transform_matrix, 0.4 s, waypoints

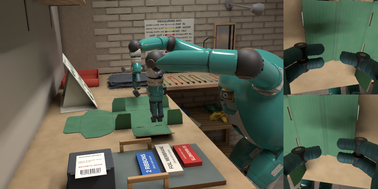R 556 -234 81, 0 19 -98, 0 -98 -19, 21, tips 0 -22 129, 12 17 130, -12 16 130. L 556 224 82, -1 -20 -98, 0 -98 20, 22, tips 0 22 129, 12 -17 130, -12 -17 130. Base. Camera 749 1202 455, -14 -95 -27, -99 16 -3
right matrix: 1.000 0.002 -0.001 0.556 0.002 -0.981 0.194 -0.234 0.000 -0.194 -0.981 0.081; gripper: 0.021; thumb: 0.000 -0.022 0.129; index: 0.012 0.017 0.130; middle: -0.012 0.016 0.130
left matrix: 1.000 0.002 -0.005 0.556 0.001 -0.981 -0.196 0.224 -0.005 0.196 -0.981 0.082; gripper: 0.022; thumb: 0.000 0.022 0.129; index: 0.012 -0.017 0.130; middle: -0.012 -0.017 0.130
base: 0.000 0.000 0.000

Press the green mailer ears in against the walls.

right matrix: 1.000 0.002 -0.001 0.556 0.002 -0.981 0.193 -0.216 -0.001 -0.193 -0.981 0.113; gripper: 0.026; thumb: 0.000 -0.023 0.129; index: 0.012 0.021 0.130; middle: -0.012 0.021 0.130
left matrix: 1.000 0.002 -0.005 0.557 0.000 -0.981 -0.196 0.206 -0.005 0.196 -0.981 0.114; gripper: 0.026; index: 0.012 -0.021 0.130; middle: -0.012 -0.021 0.130
